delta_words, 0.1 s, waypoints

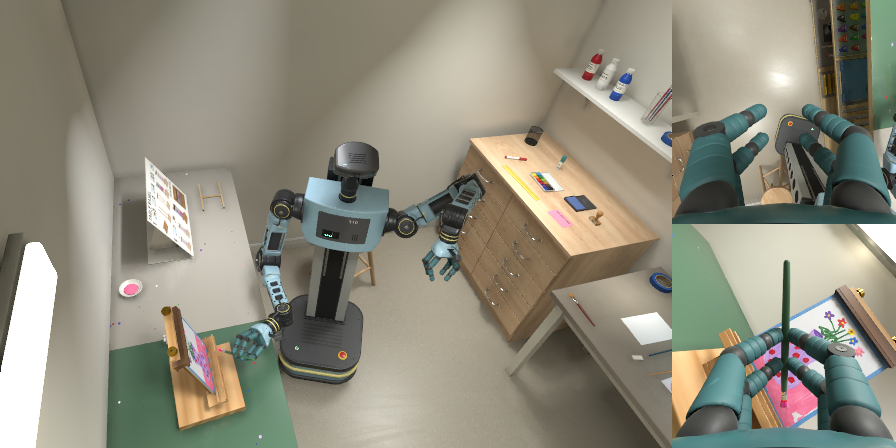R -158 1376 740, -61 -7 -79, -38 -85 37, 1, tips 19 -7 131, 19 10 131, -19 9 130, -19 -8 130. L 478 1135 944, -4 95 -31, -98 -9 -15, 36, tips 19 26 131, 19 -26 131, -19 -26 131, -19 26 131. Base. Camera 1589, 8 70 71, 99 -12 0

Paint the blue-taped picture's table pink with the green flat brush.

R left 1 away 1 close 1t500525485i499462471m499462470r499537470 L left 1 tipaway 0 open 1t500500500i500499500m500500500r500501499 B500500500
